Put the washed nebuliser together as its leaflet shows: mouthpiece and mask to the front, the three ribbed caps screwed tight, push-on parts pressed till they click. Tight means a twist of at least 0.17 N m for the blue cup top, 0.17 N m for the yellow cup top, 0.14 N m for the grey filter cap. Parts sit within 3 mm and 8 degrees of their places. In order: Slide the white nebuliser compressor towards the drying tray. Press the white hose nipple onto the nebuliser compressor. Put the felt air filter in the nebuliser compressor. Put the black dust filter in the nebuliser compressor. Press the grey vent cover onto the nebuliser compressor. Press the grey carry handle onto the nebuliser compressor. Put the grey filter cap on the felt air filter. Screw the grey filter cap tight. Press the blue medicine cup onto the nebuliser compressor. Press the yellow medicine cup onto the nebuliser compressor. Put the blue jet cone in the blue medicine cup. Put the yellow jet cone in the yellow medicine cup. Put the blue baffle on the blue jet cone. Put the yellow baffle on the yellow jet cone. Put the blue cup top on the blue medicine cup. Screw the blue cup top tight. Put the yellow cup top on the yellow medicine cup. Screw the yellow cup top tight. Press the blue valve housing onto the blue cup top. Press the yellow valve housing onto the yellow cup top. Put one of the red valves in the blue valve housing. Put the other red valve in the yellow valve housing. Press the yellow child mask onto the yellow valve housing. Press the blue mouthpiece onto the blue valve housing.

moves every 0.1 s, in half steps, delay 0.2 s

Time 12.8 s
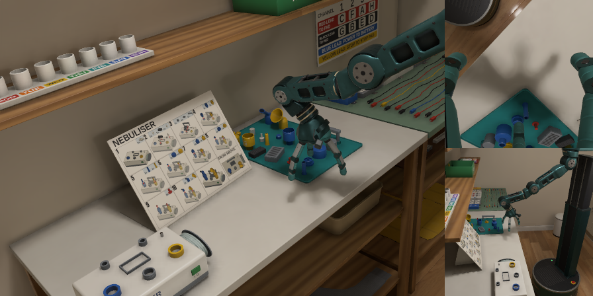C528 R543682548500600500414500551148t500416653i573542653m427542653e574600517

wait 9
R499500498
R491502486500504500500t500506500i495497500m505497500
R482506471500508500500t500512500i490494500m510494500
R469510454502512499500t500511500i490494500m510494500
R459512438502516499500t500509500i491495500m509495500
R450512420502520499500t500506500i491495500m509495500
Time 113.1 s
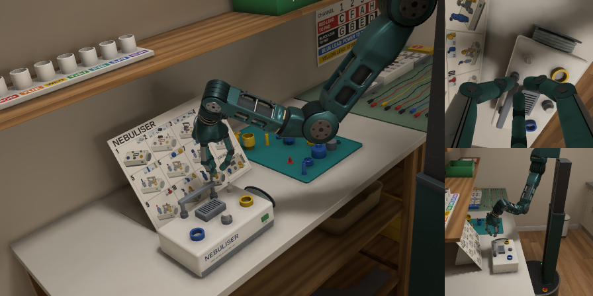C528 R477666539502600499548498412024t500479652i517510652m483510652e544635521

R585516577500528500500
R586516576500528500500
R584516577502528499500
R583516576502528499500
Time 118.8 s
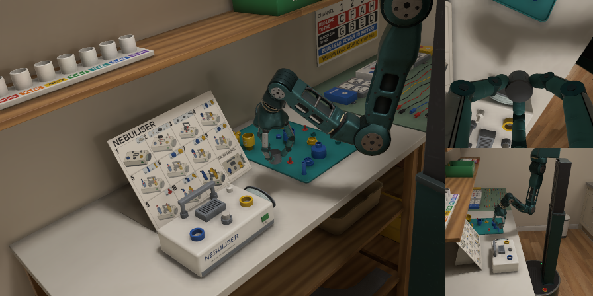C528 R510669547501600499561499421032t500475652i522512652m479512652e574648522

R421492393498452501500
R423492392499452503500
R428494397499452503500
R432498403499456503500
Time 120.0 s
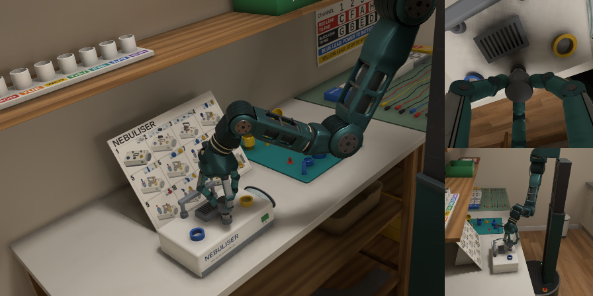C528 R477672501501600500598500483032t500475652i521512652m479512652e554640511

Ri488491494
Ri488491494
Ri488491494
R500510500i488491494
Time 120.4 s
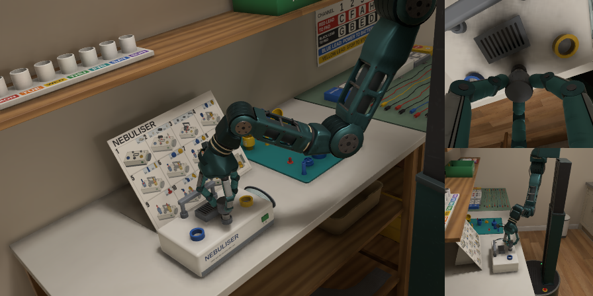C528 R477673501500600500599500483032t500475652i521512652m479512652e554640511

R500520500499500503500i488491494
R500524500i488491494
R500522500i488491494
R500518500i488491494
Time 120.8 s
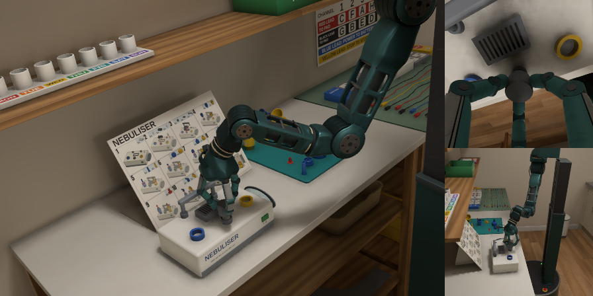C528 R477675501499600500599501483032t500475652i521512652m479512652e555641511

R500514500i488491494
R500512500i488491494
R500510500i488491494
R500508500t500511496i487490494m513492494
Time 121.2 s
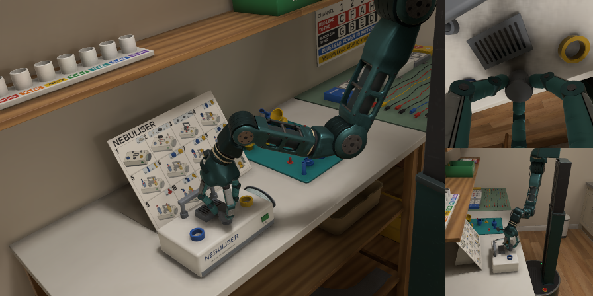C528 R477679501499600500599501483032t500475652i521512652m479512652e557642511

Ri487490494m513492494
R500502500t500512495i486489493m514491493
Ri486489493m514491493
R500502500500508500500i486489493m514491493
R500502500501542497500i486489493m514491493
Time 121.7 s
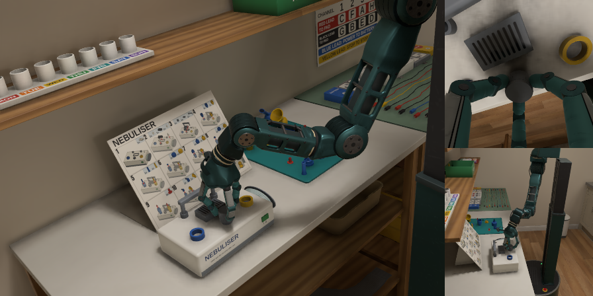C528 R477680501499600500599501483032t500475652i521512652m479512652e557642511

R500502500501578497500i486489493
R500502500501596497500t500510496i488491494m512492494
R500502500500600500500t500509497i490492496m510493496
R502502499500600500500t500510496i488491495m512492495
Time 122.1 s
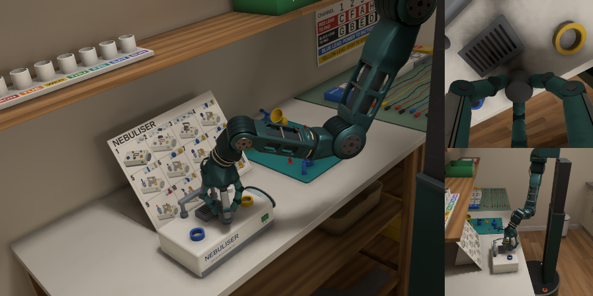C528 R477680501500600500585500448032t500475652i521512652m479512652e553639508

R502502499500600500500t500508497i491492496m510494496
R500502500499600498500t500503499i497497499m504498499
R500502500501594497500t500499500i501500500m500500499
R500502500502560499500t500499500i501501500m499501500
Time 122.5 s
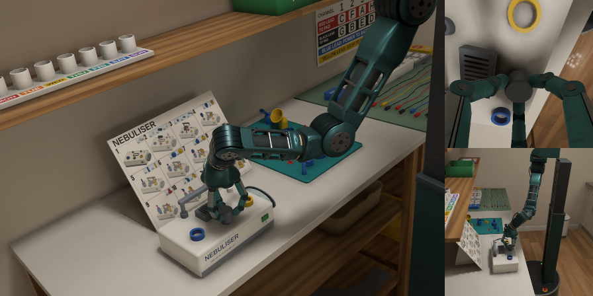C528 R477680501499600500529500404033t500475652i521512652m479512652e543632503

R500502500500516500500t500498500i502501500m499501500
R500502500500462500500t500498500i502501500m498501500
R500500500499422498500t500497500i503502500m497502500
R502498499500404500500
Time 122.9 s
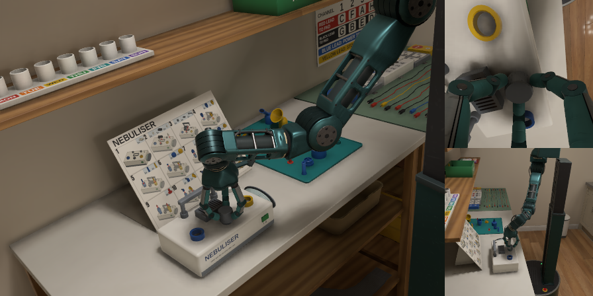C528 R477680501500600500495500400036t500473652i523513652m477513652e539629502

R500498500498400501500
R500500500500400500500t500499500
R501500502501400502500t500503500i497499500m503498500
R501500502499400503500t500505500i496498500m504497500
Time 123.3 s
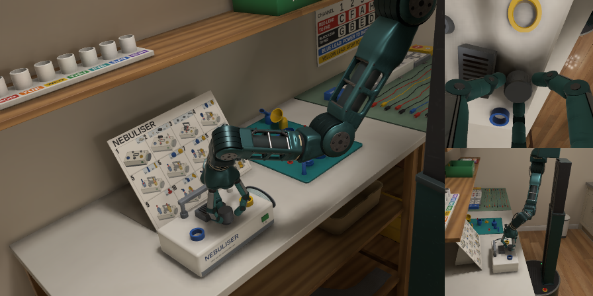C528 R477680500501600500562499422043t500470652i526515652m474515653e550638506

R501500502498406501500i496498500
R501500502500442500500t500505500i496497500m505497500
R500500500500478500500t500500499i499500500m505497500
Rt500503499i496498498m504498498
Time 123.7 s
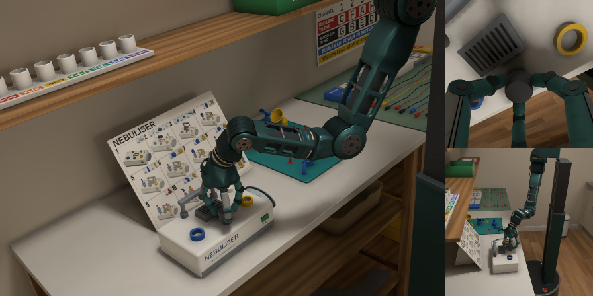C528 R477680501500600500598500479036t500474653i523513653m478513653e556641511

R500500500500506500500t500508497i490494495m509495495
R501500502500540500500t500512495i484491492m514492492
R501500502500578500500t500512495m515492492
R500500500500598500500t500508497i490494496m510494496
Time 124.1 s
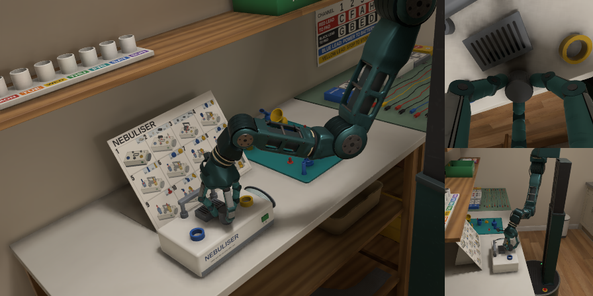C528 R477680500500600500598500481034t500475652i523513652m479512652e556641511

R500500500502602499500t500508497i489494496
R500500500502600499500t500510497i488493495m512493495
R500500500500600500500t500508497i490494496m510494496
R500500500500600500500t500503499i497498499m504498499
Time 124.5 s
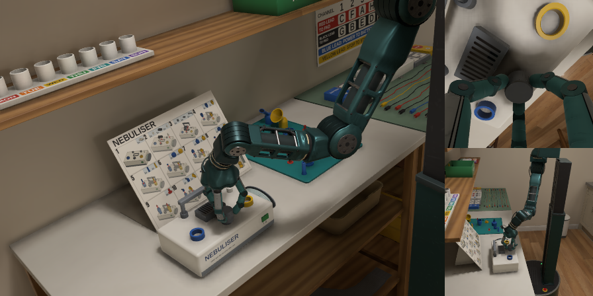C528 R477680500500600500561500421033t500475652i522513652m479512652e548636505

R500500500500592500500t500499500i501500500m499500500
R501500502500560500500t500499500i501501500m499501500
R502500499500516500500t500498500i502501500m498501500
R502500499500462500500t500497500i502501500m498501500
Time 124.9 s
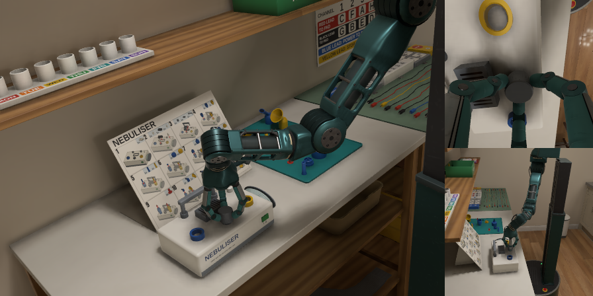C528 R477680501500600500503500400034t500474652i523513652m479512653e541630503

R500500500499422498500t500497500i502501500m498501500
R501500502500404500500m498501500
R500498500500400500500i501501500m497501500
R500500500501400502500t500499500
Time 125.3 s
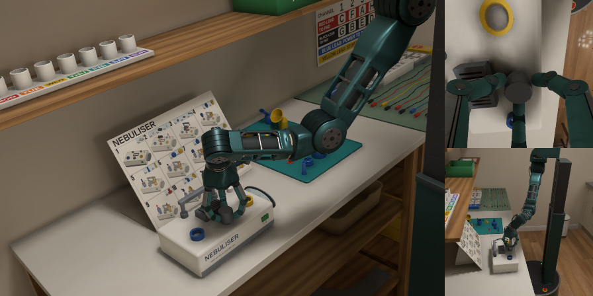C528 R477681500500600500521500402040t500471652i525514652m476514653e543632503

R501500502501400502500t500503500i498499500m503498500
R503500501500400500500t500505500i496498500m505497500
R501498502500406500500
R499500503498440501500t500505500i496498500m505497500
